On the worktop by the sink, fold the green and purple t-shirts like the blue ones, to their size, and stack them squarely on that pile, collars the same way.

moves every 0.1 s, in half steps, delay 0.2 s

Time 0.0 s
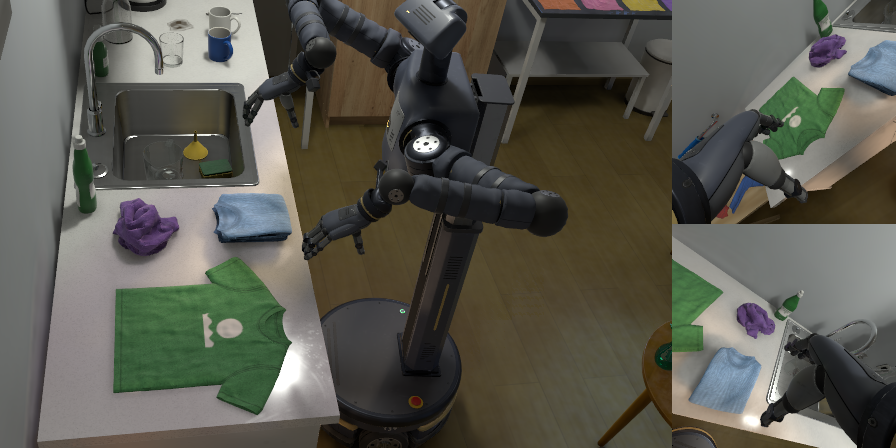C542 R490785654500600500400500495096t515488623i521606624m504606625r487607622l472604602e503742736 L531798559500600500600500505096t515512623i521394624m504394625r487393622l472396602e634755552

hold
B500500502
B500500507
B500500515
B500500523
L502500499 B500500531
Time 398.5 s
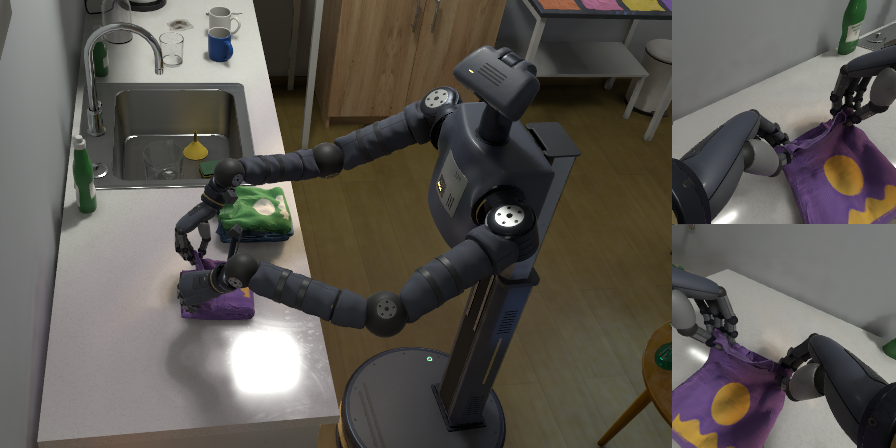C542 R451843589516592463405504469000t516541623i522556626m504556625r487550622l472552610e528818663 L457843559502592539600497504000t516458623i521442626m503445625r487450622l473448610e557803518

R501502502502500499500 L500500500
hold
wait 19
R499500498499500498500 L499502498500500496500
R497502499500500496500 L497504499501500493500
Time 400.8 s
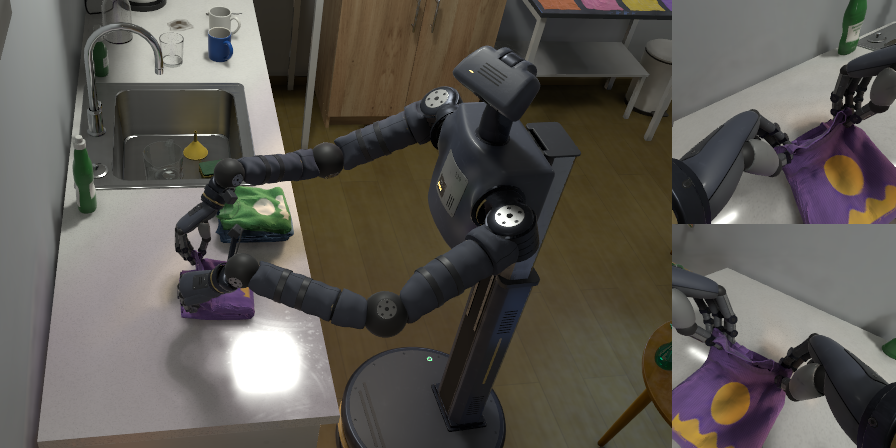C542 R452843589516592464405505469000t516541623i522556626m504556625r487550622l472552610e528818663 L457843559502592539600497504000t516458623i521442626m503445625r487450622l473448610e557803518

R495506498501498493500 L494506501501500493500
R494508496502498490500 L493508499502500490500
R494510496503500488500 L492510497503500488500
R492512497505500487500 L492512497502500486500
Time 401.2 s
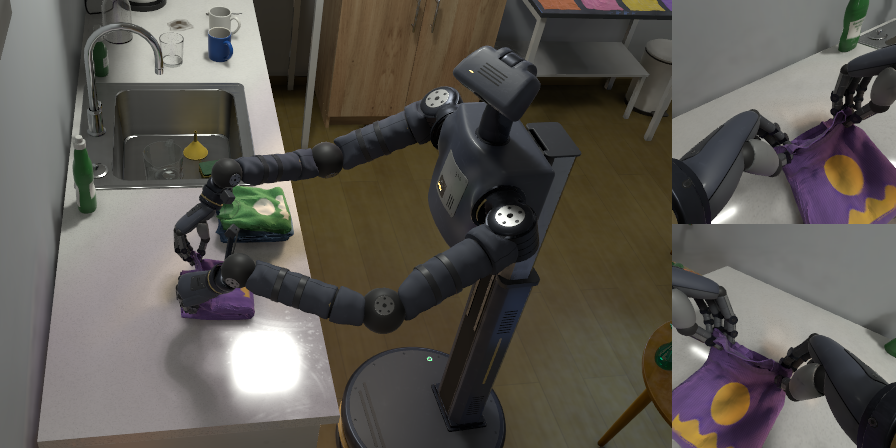C542 R451844589519592464405508469000t516541623i522556626m504556625r487550622l472552610e527816662 L456844559505592540600493504000t516458623i521442626m503445625r487450622l473448610e556802520

R492510497503500488500 L492512497502500486500
R495508498502500490500 L493510499501500488500
R496506500503500492500 L495508498501500493500
R499504498502500495500 L497504499500500496500
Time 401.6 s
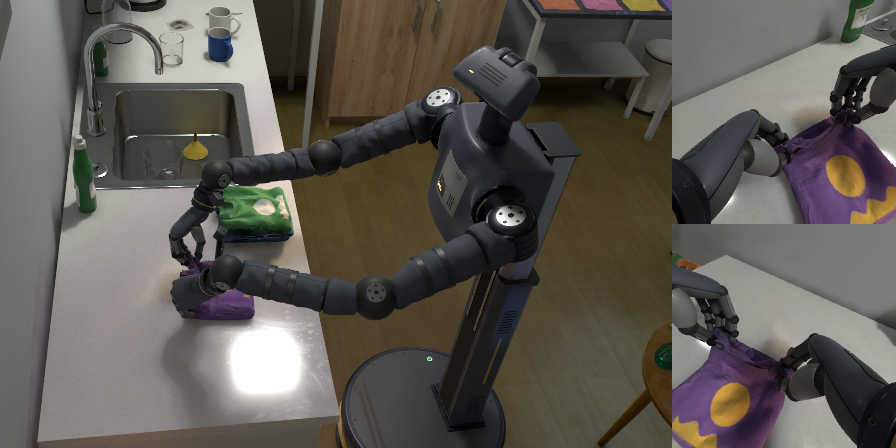C542 R450846588528590466407517469000t516541623i522556626m504556625r487550622l472552610e525811657 L455846558514590541598483503000t516458623i521442625m503445625r487450622l473448610e551799527

L500502500500500496500
hold
hold
hold
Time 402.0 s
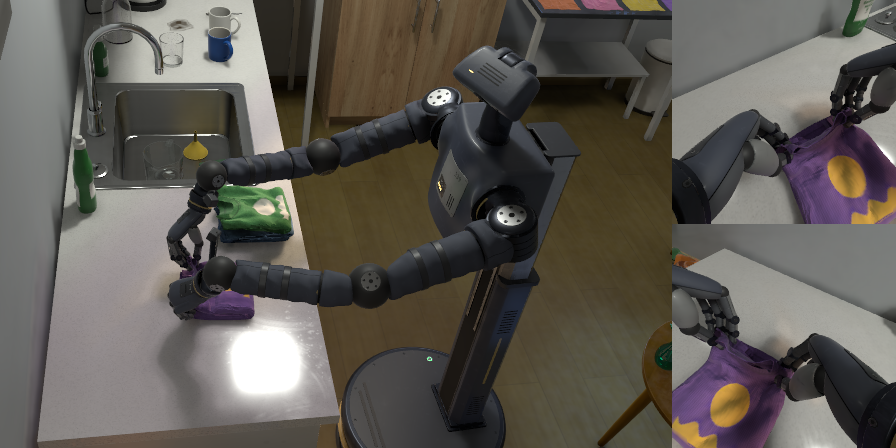C542 R449847588532589467407522469000t516541623i522556626m504556625r487550622l472552610e524808654 L454848558519589542597478503000t516458623i521442625m503445625r487450622l473448610e549797532

hold
R500500500
Rt502518492 Lt502483493
Rt501510496i499493497m500498498r500504500l500504500 Lt501491496i499508497m501502499r500496500l499496500
Rt500498500i499501499m500503500r500508500l500507500 Lt500503500i500500499m501496500r500492500l499492500
Rt499491501i499506500m500506500r500511500l500510500 Lt499510501i500496500m500493500r501492499l500492500
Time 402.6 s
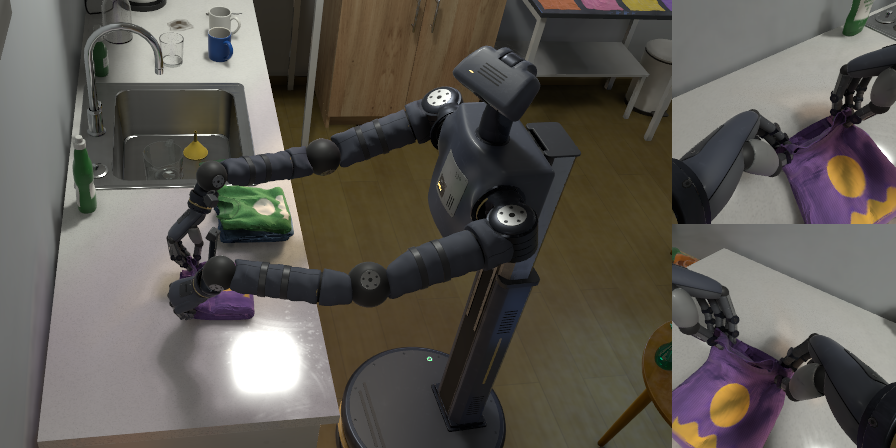C542 R449848588531589467407521469000t516541623i522556626m504556625r487550622l472552610e524809654 L454847558519589542597478503000t516458623i521442625m503445625r487450622l473448610e549797532

Rt499489502i500506500m500506501r500509500 Lt499511501i500495500m500493500r500491500l500494499
Rm500504500l500506500 Lt499509501l500494500
Rt500497500i500501500m500501500 Lt500503501m500499500
Lr500499500
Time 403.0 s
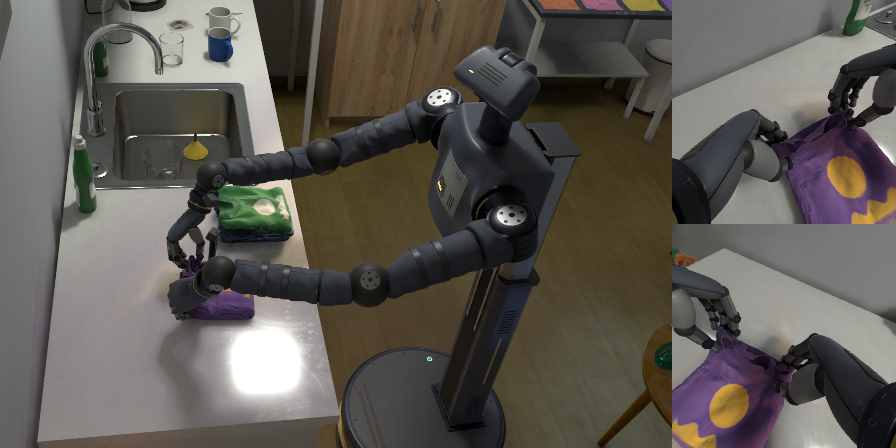C542 R449848588531589467407521469013t515534624i521561625m504561625r487561622l472562609e524809654 L454847558519589542597478503012t515466624i521439625m504439625r488441621l472440609e549797532

Rt500496500i500505500m500505500r500505500l500505500 Lt500505500i500494500m500494500r500493500l500493500
Rt500493500i500508500m500508500r500508500l500508500 Lt500507500i500493500m500492500r500492500l500492500
Lt500506500
Rt500496500i500503500m500503500
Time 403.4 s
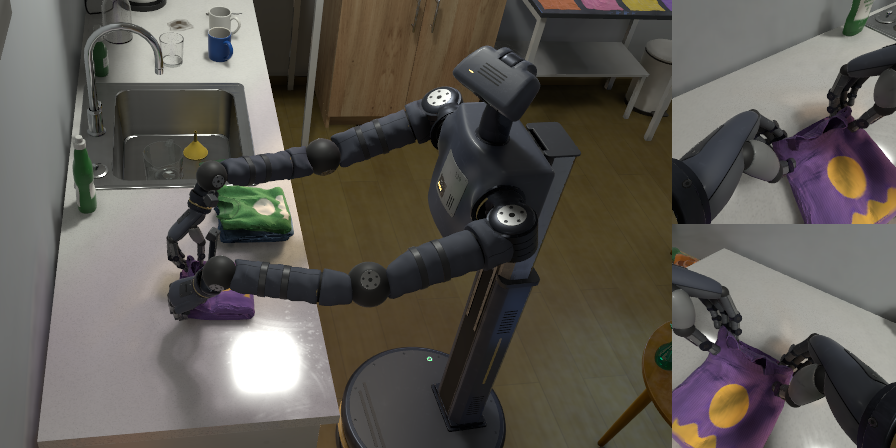C542 R449848588531589467407521469021t515529624i521565625m504565625r487565622l472567610e524809654 L454847558519589542597478503022t515472624i521434625m504434625r487434622l472432610e549797532

hold
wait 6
R495500504t500498500i500502500m500502500r500502500l500502500 L497500495501500502500t500502500i500498500m500498500r500498500l501498500
R491500509t500496500i500504500m500504500r500504500l500504500 L495500489t500504500i500496500m500497500r500496500l501496500
R486498513498500501500t500495500i500505500m500505500r500505500l500505500 L494500483499500503500t500505500i500495500m500496500r500496500l500495500
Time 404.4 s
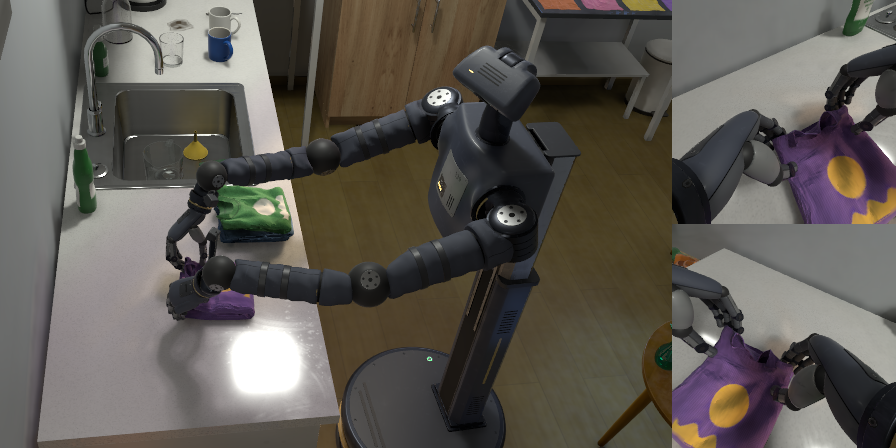C542 R449848588531589467407521469031t515524624i521570625m504570625r487570622l472573610e524809654 L454847558519589542597478503031t515476625i521430625m504430625r487429622l472428610e549797532

R485498519i500503500m500503500r500503500l500503500 L494498478499500503500
R485498528499502503500t500497500i500503500m500503500r500503500l500503500 L495498471500500504500t500503500i500497500m500497500r500497500l500497500
R486496531498502505500 L498498468500500504500
R491494536i500501500 L503496461500500504500
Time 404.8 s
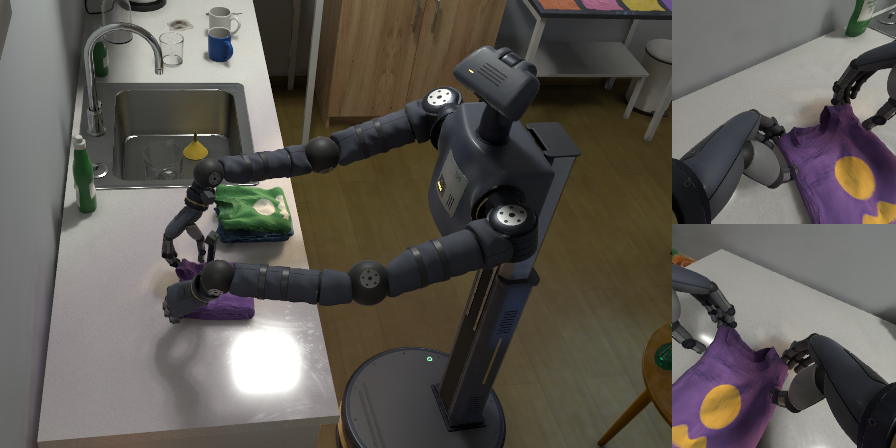C542 R447848591531589467407521469041t515519624i521575625m504575625r487575622l472577610e523807655 L453848555517589542598479503040t515481625i521426625m504426625r487425622l472423610e548796533

R493490537500500504500 L507492459500500504500
R494488534500500504500 L508488461498500505500
R496486529498498505500i500499500m500499500r500499500l500499500 L507484468498500505500i500501500r500501500l500501500
R500484518499498507500 L506482479499500507500
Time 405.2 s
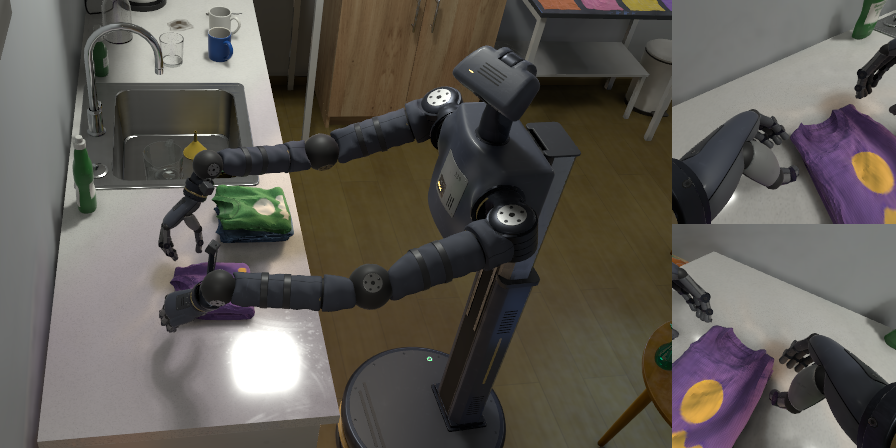C542 R444846598528590466406518470044t515518624i521576625m504577625r487577622l472579610e523809660 L453847547514590542598483503043t515482625i521424625m504424625r487423622l473421610e550796529

R505482511500500509500t500503500i500497500m500497500r500497500l500497500 L507482492499500507500t500497500i500503500m500503500r500503500l500502500
R514478506498500510500t501506500m500499500 L515478499498500510500t501493499m500501500l500502500e530510452
R523474506496500511500t500503500i500497500m500497500r500497500 L525476501497500512500t500496500i500503500m500503500r500504500e538514441
R527474505497500512500t500503500i500497500m500498500r500497500l500497500 L529476504499500512500t500496500m500501500l500503500e540510445
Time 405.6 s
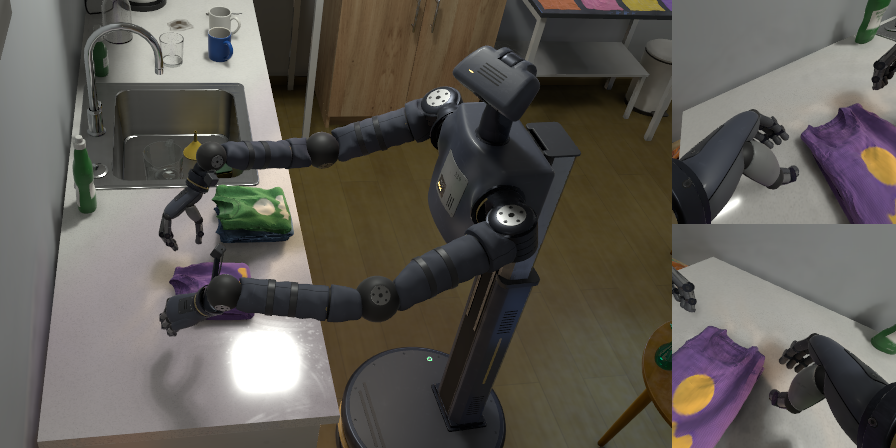C542 R444843602523591466406512469042t515518624i521575625m504575625r487576622l472578610e524811665 L454843542510591541599488503042t515482625i521425625m504424625r487424622l473422610e553797522

R527478505499500512500t501509498i500494499m500496499r500497500l500496500 L527476505499500512500t501491498i500505499m500503499r500503500l500504500e534510457
R520482504497500508500t500501500i500499500m500499500 L521480503500500509500t500499500i500501500m500500501
R513488505498500505500t500508498i500496499m500497499e506508522 L515486504499500507500t500494499i500504500m500502500
R507494501t499497501i500501501m500499501 Lt499504501i500500501m500502500
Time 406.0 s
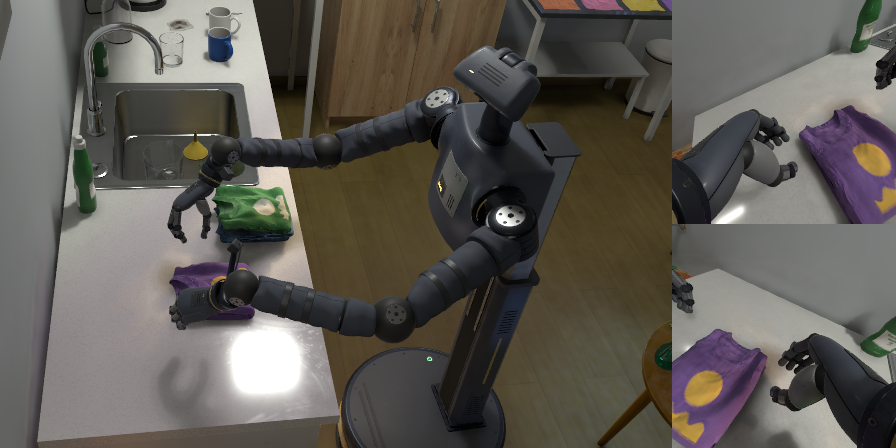C542 R448838603516592464405504469035t515523624i521571625m504573625r487572622l472575610e527817672 L459839543503592539600496504034t515477624i521428625m504427625r487428622l473425610e561800511

Rt500504500i500497500m500499500 Lt500496500i500502500
Rt500496501i500502500 L500500500t500504501i500499500
R500500500
Ri500502500
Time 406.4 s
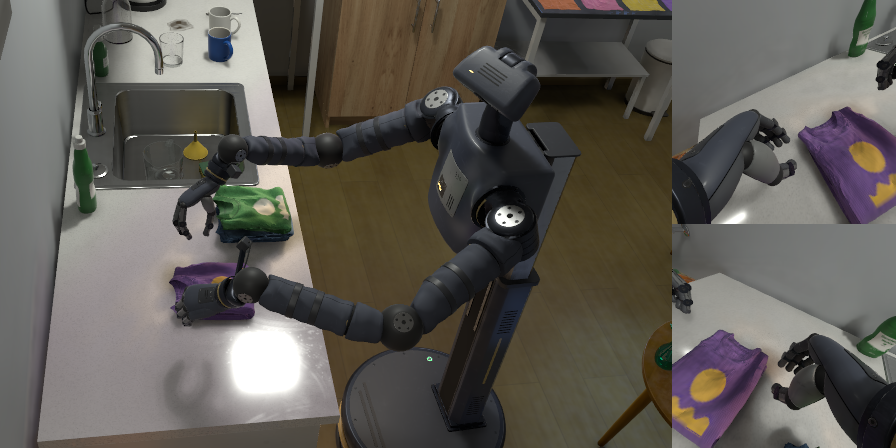C542 R450836604513592463405501469028t515527624i521569625m504570625r487571622l472572610e528818675 L461836543499592538600500504028t515473624i521431625m504429625r487429622l472427610e564801508

Rt500500501i500498500m500498500r500497500l501498500 Lt500499500i500502500m500503500r500502500l500502500
R504498498503496501500t500506499i500498500m500499500 L503500505497504499500t500494499m500501500
R508500494504492503500t500503500m500498500r500497500l500497500 L504500509496508500500t500496500i500503500m500502500r500504500l500502500
R513500489506488504500t500504500i500496500m500496500r500496500l500495500 L510500515494512501500t500497500i500504500m500504500r500505500l500505500
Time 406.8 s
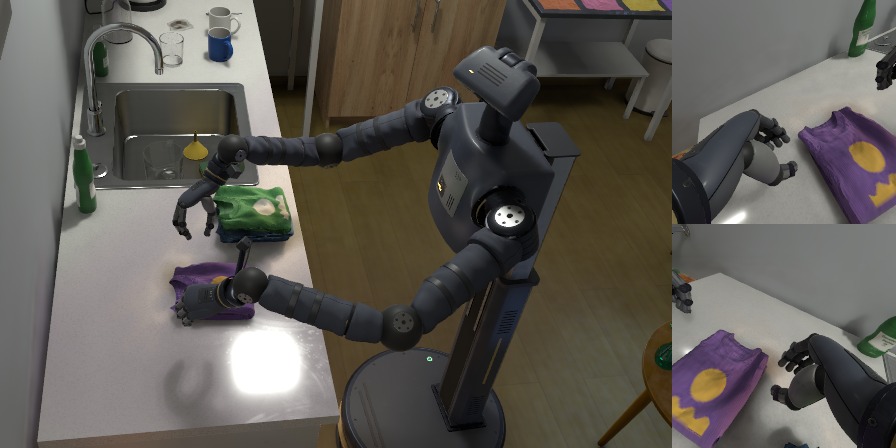C542 R450836604513592463405501469030t515525624i521569625m504570625r487570622l472572610e528818675 L461836543499592539600500504030t515475625i521431625m504430625r487430622l472428610e564800508

R518502487511486504500t500503500i500492500m500492500r500495500l500495500 L512502521491516500500t500497500i500505500m500508500r500506500l500505500
R523502482512482505500t500504500i500496500m500496500r500494500l500494500 L515504526487520500500t500496500i500505500m500504500r500506500l500505500
R526506481512478507500t500504500i500496500m500496500r500494500l500494500 L517506530485522501500i500505500m500504500r500506500l500506500
R527508478515476508500t500503500i500496500m500496500r500494500l500494500 L518510531483522502500t500497500i500505500m500504500r500506500l500506500
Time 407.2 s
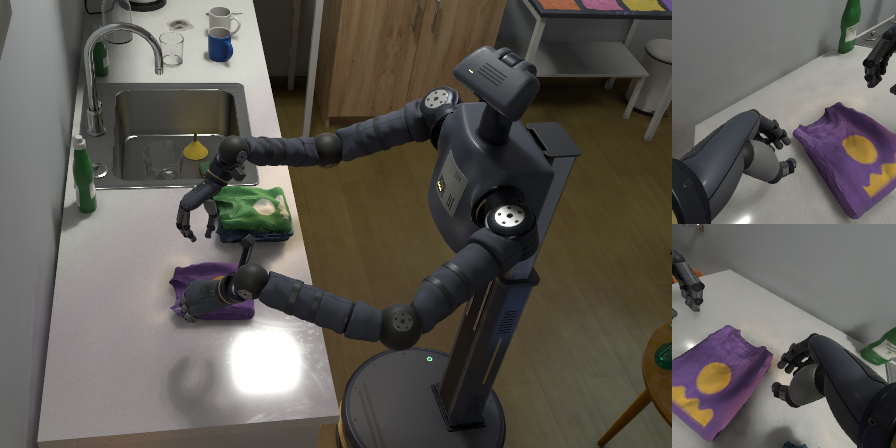C542 R453836602513594469408501462020t515530624i521564625m504565625r487565622l472567610e528818674 L463837546502594534600500495020t515470624i521436625m504435625r487435622l472433610e563800508

R527510478515478508500t500504500r500494500l500494500 L518512533484522503500t500496500i500505500r500506500l500506500
R527512478513478509500t500504500i500496500m500496500r500494500l500494500 L518512533484522503500t500496500i500505500m500505500r500506500l500506499
R529516477514478511500t500504500i500496500m500496500r500494500l500494499 L518516533484522503500t500496500i500505500m500504500r500506500l500506499
R530522474514478511500t500504500i500496500m500496500r500495500 L519522535483522506500t500496500i500506500m500505500l500505500
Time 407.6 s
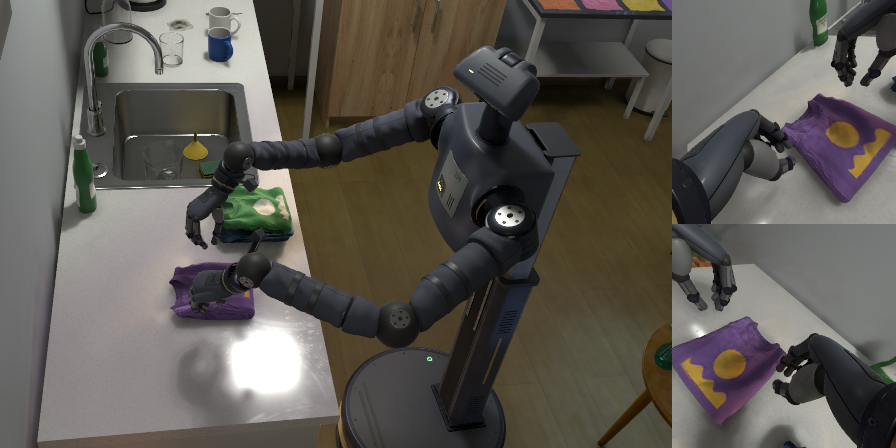C542 R458838598512598481415500447010t515534624i521559625m504559625r487558622l472559610e527817673 L467839552505597522598500479010t515466624i521442625m504440625r487443622l472440610e563800509

R530530474514478511500t500504500i500495500m500495500 L519530535484522508500t500496500m500505500
R526534476512482512500t500504500i500495500m500495500 L518532531486520507500t500496500m500505500
R522534481509484509500i500497500m500498500 L513532527487516506500t499495500
R517530485507488505500t500507498i500496499m500499500 L511528522491510504500t500494498i500505498m500501499
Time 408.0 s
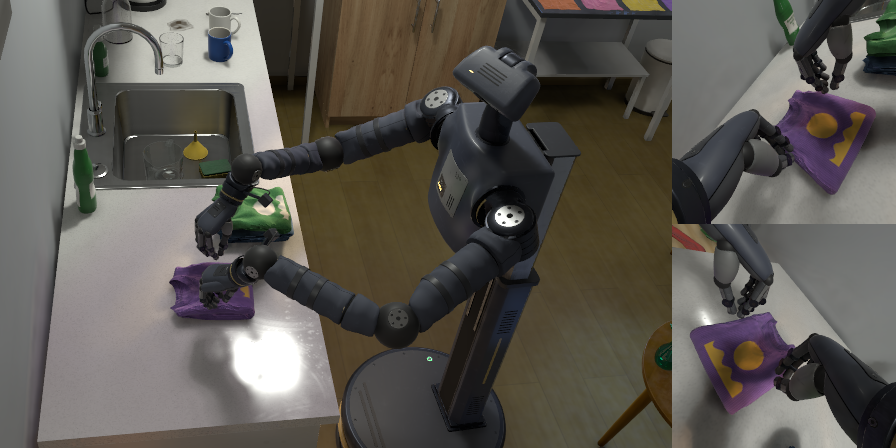C542 R464843593506600493425500434000t515539624i521554625m504554625r487551622l472553609e528819671 L471844559503600509593500463000t516461624i521448626m504446625r487449622l472446609e563802510

R511522490505492506500t501515495i499492497m500497499 L508520516493508504500t501486495i499509497m500503499
R506512495t502522491i499488495m501494498r500496500l500498500 L505510506t503479490i499515494m500505497r500504500l501504500
Rt503521490i499487494m501494497l500496500 Lt503478491i499516494
Rt503520491 Lt503480491
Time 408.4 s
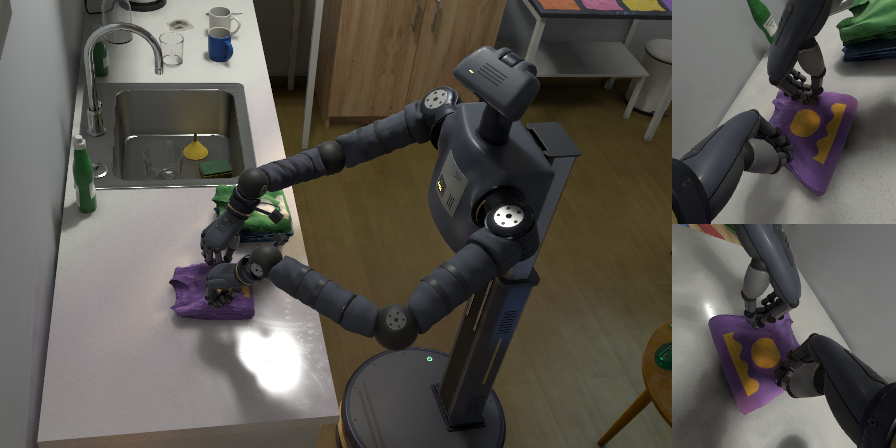C542 R468850590500600500432500427000t515543624i521552626m504551625r487551622l472553609e530821670 L473849563500600501589500455000t515458624i521449626m504449625r487449622l472447609e563804511

Li495511495m501505498
hold
Ri497487495
hold
R502502499 L500502500
R502506499 L500504500
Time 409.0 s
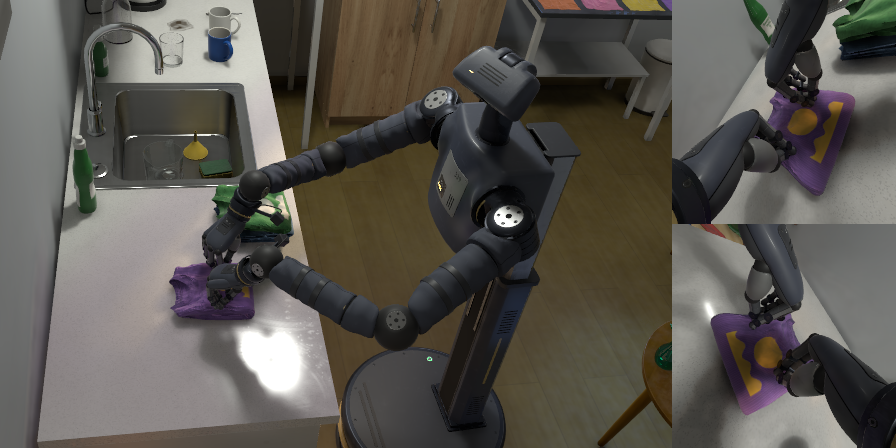C542 R468850590500600500432500427000t515546623i523552625m504550625r487547622l472549609e530822670 L473850563500600500589500454000t514451622i524455624m504450625r487453622l473451609e563805511

R500506500i498486494 L501506502
R500506500 L500506500
R500506500 L500506500
R500508500 L500504500
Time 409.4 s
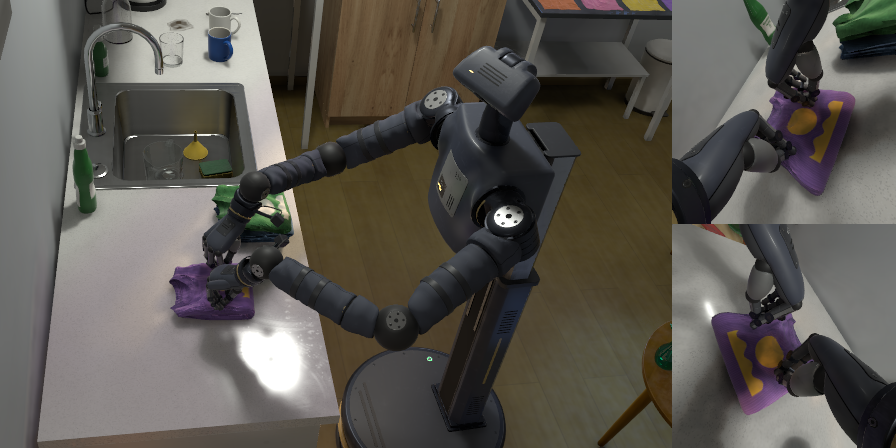C542 R468851590500600500432500427000t515546623i522552626m504550625r487547622l472549609e530822670 L473851563500600500589500454000t514451622i524455624m504450625r487453622l473451609e563805511

R500506500 L500504500
R500506500 L500506500
R500506500 L501506502
L501506502
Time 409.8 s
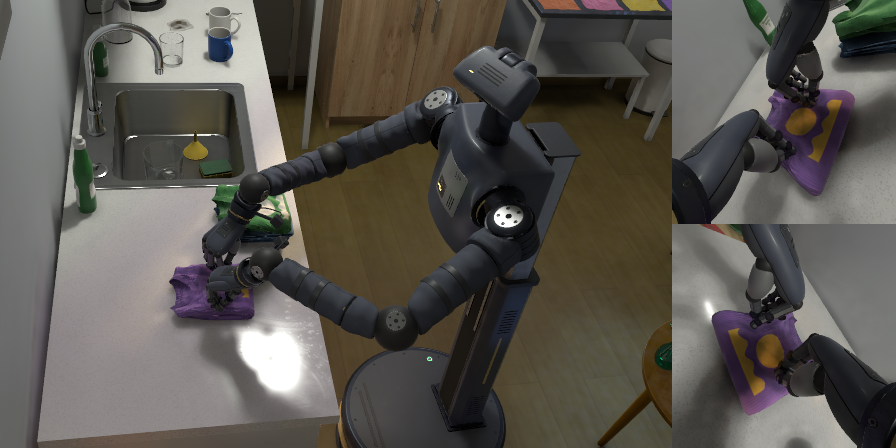C542 R468852590500600500432500427000t515546623i522552626m504550625r487547622l472549609e530822670 L473852563500600500589500454000t514451622i524455624m504450625r487453622l473451609e563805512

R501502502 L500504500
R501502502 L500504500
R500502500
R500502500 L502502499
